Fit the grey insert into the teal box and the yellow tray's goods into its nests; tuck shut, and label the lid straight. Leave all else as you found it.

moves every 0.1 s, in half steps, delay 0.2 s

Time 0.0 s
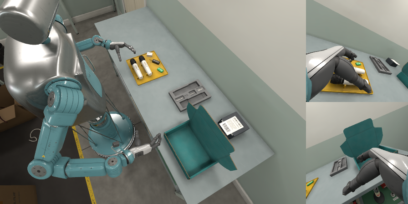C562 R486692307519544588598496481096t515488623i521606624m504606625e382667271 L449695447556540427420502440096t515512623i521394624m504394625e333683446

hold
R500498500 L500498500
Re499504498 Le501508502
Re498508494 Le501516502
Re497512492 Le501522504
Re499512492 L500498500e502526506
Re499516492 Le503532508
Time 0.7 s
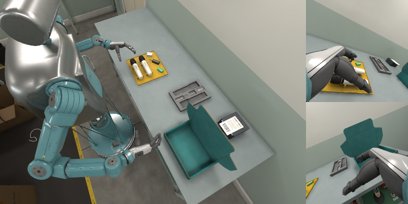C562 R486692307519544588598496481096t515488623i521606624m504606625e382668270 L449695447556540427420502440096t515512623i521394624m504394625e333685447

R500498500e499518492 L500498500e503536508
Re497518492 Le505538509
Re498518494 Le506536511
Re499518496 L500500500e506534511
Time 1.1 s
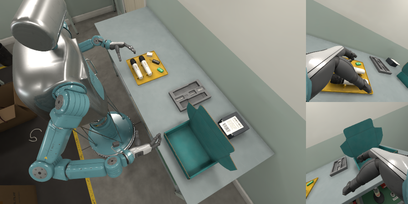C562 R486692307519544588598496481096t515488623i521606624m504606625e382671268 L449695447556540428420502439096t515512623i521394624m504394625e334691448

R500500500e501516497 Le505532509
R500502500e501514497 Le505526509
Re500512500 L500502500e505520507
Le503512503
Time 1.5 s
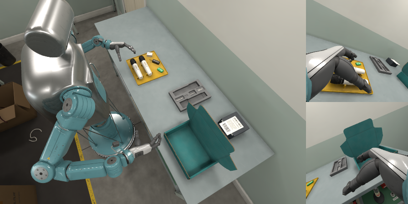C562 R486692307519544588598496481096t515488623i521606624m504606625e381675267 L449695447556540428420502439096t515512623i521394624m504394625e335699450

hold
hold
hold
hold
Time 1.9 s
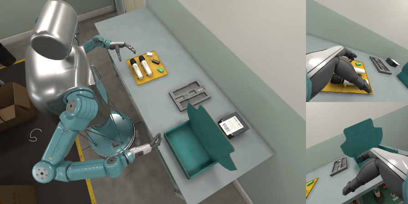C562 R486692307519544588598496481096t515488623i521606624m504606625e381676267 L449695447556540428420502439096t515512623i521394624m504394625e336701451

R513506500498502501500t500504501i500497501m500496500e511512501 L499496511503502501500
R530510500496504501500t500509501i500491501m500491500e525526500 L500490523507504502500
R551514501494508502500t500511501i500489501m500488500 L500486542513506502500
R567520504493510505500t500506500i500495500m500490500 L499484559520508504500
R579526515489514506500t500505500i500496500m500495500 L497486577525510504500
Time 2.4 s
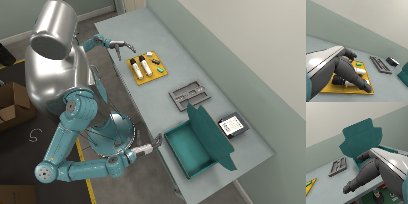C562 R489693307520545587598496480094t515493624i521601626m504602625e384679267 L449694449555542428420503441096t515512623i521394624m504394625e336700454

R584530530486518507500t500504500m500499500e584526479 L497492588527512504500
R578528554483520506500t500512501i500492501m500497500e582572524 L497500584527512504500
R569524571483524506500t500502500i500501500m500499500e580600561 L499504570524508502500
R555520587484526508500t500498500i500501500e582604584 L499508551518506502500
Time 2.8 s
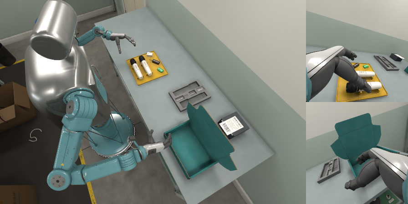C562 R505699310525552582596499472077t515501624i521593626m504593625e399681261 L448692464549554432415510448096t515512623i521394624m504394625e338694468

R545516594484526508500i500502499 L497508535511504501500
R537514601482526510500 L498506518
R530510606482526510500
R527508609484526510500
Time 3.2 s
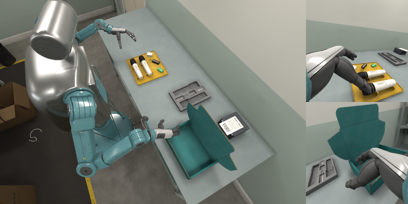C562 R517704327535562570590500456074t515503625i521592626m504592625e416701276 L448693476545564437413516454096t515512623i521394624m504394625e339690475

R525508610484526510500
R528508611485526512500e583514624
R530506610486526513500e598490599
R537506606486526513500e608472587
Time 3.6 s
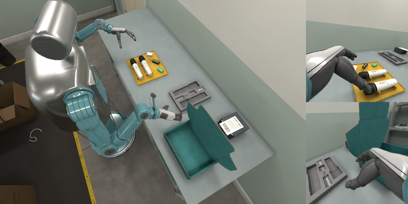C562 R524706349541572556580501440074t515502625i521592625m504592625e433713302 L447693477545564437413516454096t515512623i521394624m504394625e339690475

R545506601484528514500e597462604
R559504592486530515500e582452620
R569500584488528515500e572438621
R577504569489526517500e568426604
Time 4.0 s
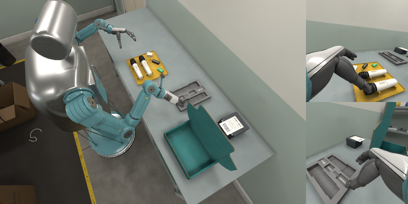C562 R532708370543581539566501425075t515502625i521592625m504592625e454708323 L447694477545564437413516454096t515512623i521394624m504394625e339690475

R578510554490524514500e573416576
R569522535493520511500e566422545
R553532520494514508500e551436525
R532536508498508507500e529460509
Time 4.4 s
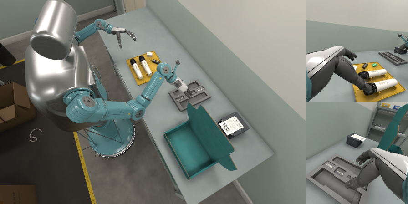C562 R547709385540588523550500413075t515502625i521592625m504592625e469693345 L447694477545564437413516454096t515512623i521394624m504394625e339690475

R515534501e511486501
R504524501e501500497
R502514499
R500506500
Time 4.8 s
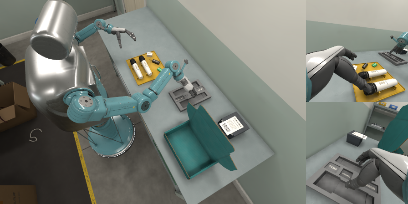C562 R555715388538591518543500410075t515502625i521592625m504592625e476684349 L447694477545564437413516454096t515512623i521394624m504394625e339690475

hold
hold
hold
R501506497
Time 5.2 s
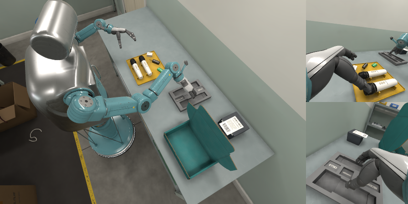C562 R555717388538591519544500410075t515502625i521592625m504592625e476684348 L447694477545564437413516454096t515512623i521394624m504394625e339690475

R501512497
R499520498
R500526500
R500532500
R502534499
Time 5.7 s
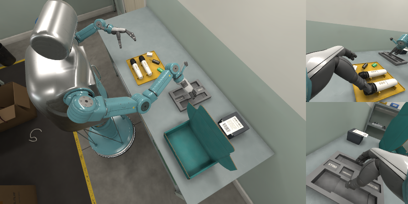C562 R555720387538591519544500410075t515502625i521592625m504592625e476685348 L447694477545564437413516454096t515512623i521394624m504394625e339690475

R500532500
R500526500
R498518501
R500512500
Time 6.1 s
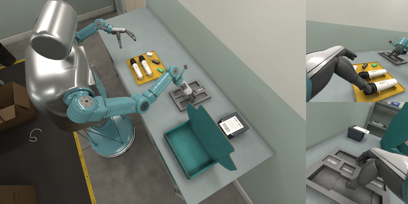C562 R555726387538591518544500410075t515502625i521592625m504592625e475686349 L447694477545564437413516454096t515512623i521394624m504394625e339690475

hold
hold
Rt500501500i500497500m499497501
Rt500507500i500491500m499491501
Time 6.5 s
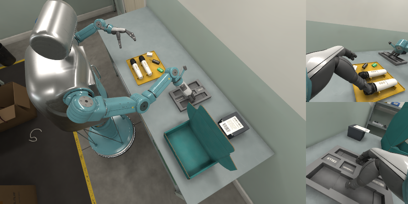C562 R555728387538591518544499410075t515502625i521592625m505592625e474686349 L447694477545564437413516454096t515512623i521394624m504394625e339690475

Rt500510499i500487500m499488500
Rt500510500i500494500m499488500
R497508503503500501500t500504500i500495500m499494500
Rt500499500m499495500
Rm499495500
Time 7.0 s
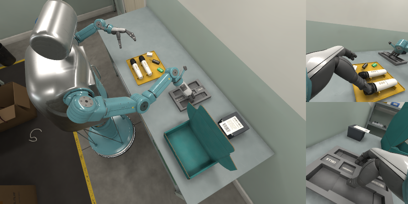C562 R555728387538591518544499410058t515509624i521581625m505585625e474686349 L447694477545564437413516454096t515512623i521394624m504394625e339690475

R500508500t500499500
Rt500501500m499500500
Rt500516499i500491499m500497500
Rt501530496i500483497m500492499
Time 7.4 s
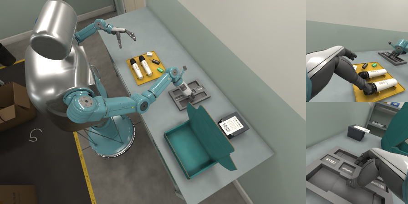C562 R555728387539590518544499410058t515507624i521579625m505582625e474686349 L447693477545564437413516454096t515512623i521394624m504394625e339690475

Rt502539492i499478495m500488498
Rt502533494i499481496m499491499
Rt502528494
R499506498t502522496i500485497m500496500
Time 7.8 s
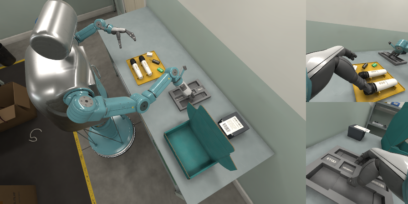C562 R555728387539590518544499410049t515512624i521576625m505577624e474686349 L447694477545564437413516454096t515512623i521394624m504394625e339690475

R499500498t501516498i500488498m500497500
R499490498t501511499i500491499m500499501
R500472500t501508499i500493499m500500501
R498454501500496500500t501506499i500494499
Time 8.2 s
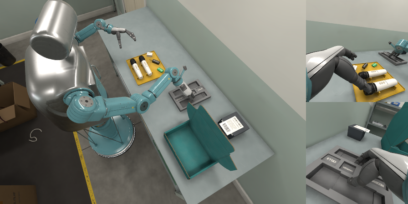C562 R555728387538591518544500410049t515513624i521577625m505578624e474686349 L447694477545564437413516454096t515512623i521394624m504394625e339690475

R492444503500490500500t501505500i500495500m499500500 L500500500
R487444500500484500500t501505500
R477450495501476502500t501507500i499492499
R466458488499468503500t501508500m500499500
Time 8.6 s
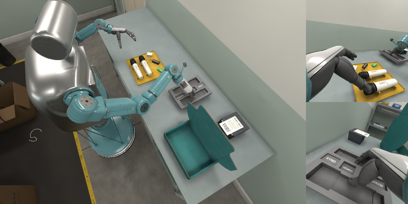C562 R554719387537591520548500412052t515511624i522577626m504579625e475686347 L447694477545564437413516454096t515512623i521394624m504394625e339690475

R454468476499464503500e492536429
R445474464500462500500m500498500e488538415
R439478451500460500500t501509500i500492499e480536405
R435480442498460501500t501509499e476532400
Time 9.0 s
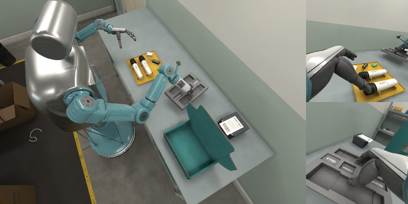C562 R546711384531591528566500425051t515511625i521576626m504578625e474692337 L447694477545564437413516454096t515512623i521394624m504394625e339690475

R432482432498460501500e472526393
R431484424501460502500e467518387
R435486417501460502500i500494499e462506378
R440488411501460502500t501508500
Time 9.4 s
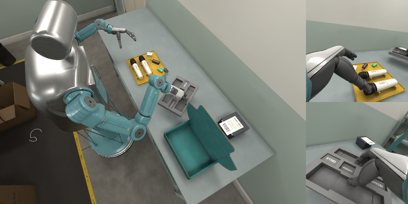C562 R532707372522591535585499448051t515511624i521576626m504578625e469699316 L447694477545564437413516454096t515512623i521394624m504394625e339690475

R446490406500460500500t501507500m500500499
R451492402500460500500
R461492399501462502500
R469492397501462502500t502510499i499492499m500499500
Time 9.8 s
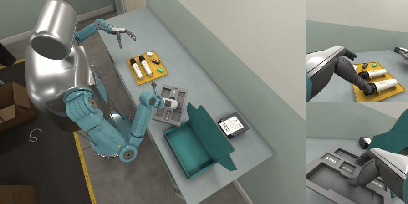C562 R519704354511591540597500474051t515511624i521576625m504578625e459699290 L447694477545564437413516454096t515512623i521394624m504394625e339690475

R482494394500460500500t502511499i499491498m500498500
R494496392500460500500t502512499e425444424
R513498390501464502500t501511499i500492499e444460454
R528500391501466502500t501510499
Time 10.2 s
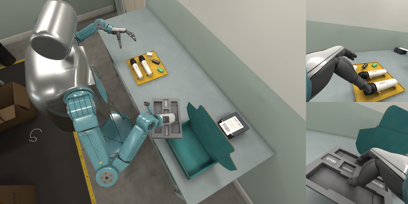C562 R512703332499591541600500503051t516511624i521576625m504577625e443686263 L447694477545564437413516454096t515512623i521394624m504394625e339690475

R543500396502468499500
R553502403502470499500i500492499m500499500
R564504410500472500500t500509500i500493499
R570506421500474500500t500508500
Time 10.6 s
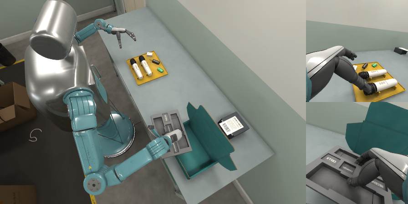C562 R518703310489591541596500527051t516511624i521577625m504578625e436679256 L447694477545564437413516454096t515512623i521394624m504394625e339690474

R570510440500480500500
R566512458499486498500i500492499
R554512479497492499500t501509499
R540510494
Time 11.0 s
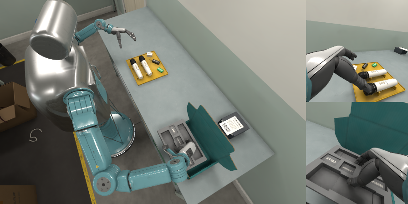C562 R532705295481590539590500543051t515511625i521577625m504578625e448672256 L447694477545564437413516454096t515512623i521394624m504394625e339690474

R524508502t502510499
R512504504500500500500
hold
Rt501508500i499493499
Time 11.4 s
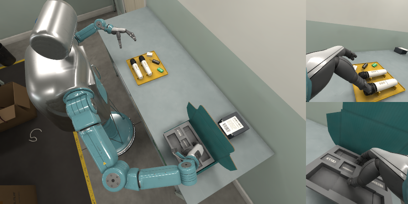C562 R539707294481590538589500545051t515511624i521576625m504578625e457669259 L448694477545564437413516454096t515512623i521394624m504394625e339690475

R500500500499500498500
Ri500494499
Ri500492499
R503500501t501510499
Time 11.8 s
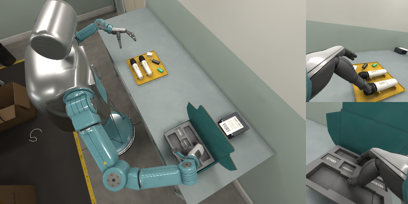C562 R540707294481591538589500545051t516511625i521576625m504578625e458669260 L447694477545564437413516454096t515512623i521394624m504394625e339690475

R508502504i500491499
R513506506499500498500
R515512507499500496500i500493499
R513524508t501509499
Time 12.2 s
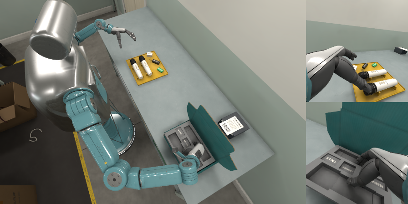C562 R541707294481591538589500545051t516511624i521576626m504578625e458669260 L447694477545564437413516454096t515512623i521394624m504394625e339690474

R511536507499500498500t501508499
R508546504m501500500
R503558501i499494499
R500562500499500498500t500507500
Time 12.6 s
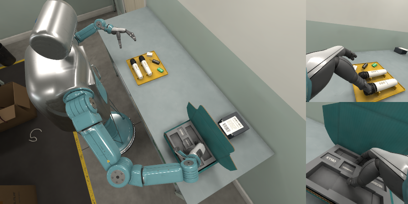C562 R543713296483591537589498545051t516511624i521576626m504578625e460672263 L447694477545564437413516454096t515512623i521394624m504394625e339690474

R500558500
R500542500t500508500i500492499
R500524500t501509500m499499500
R500512500t502510500i500491499
